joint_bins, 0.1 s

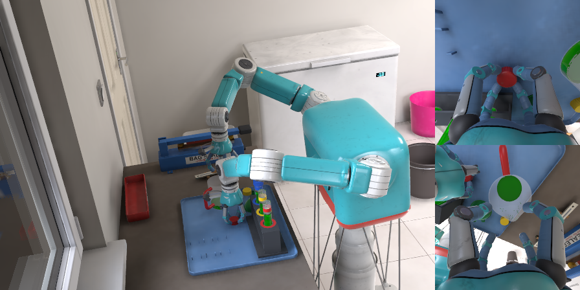R joints 116 54 -97 102 115 -76 169, 453 -149 156, 0 1 -100, -24 -97 -1, 70, tips 0 -42 123, 41 0 123, 0 41 123, -41 0 123. L joints 112 20 -106 82 -67 62 31, 451 -13 23, 0 1 -100, 71 -71 0, 32, tips 0 22 123, 23 0 124, 0 -24 124, -22 0 123. Torso joints 327. Base. Camera 594 1506 1134, -7 -88 -47, -98 14 -11

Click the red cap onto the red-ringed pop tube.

128 128 128 128 128 128 128 131 128 132 128 124 128 128 128 124 128 132 128 128 128 128 128 128 128 128 128 29 128 122 125 119 128 123 128 137 123 136 128 123 128 128 128 128
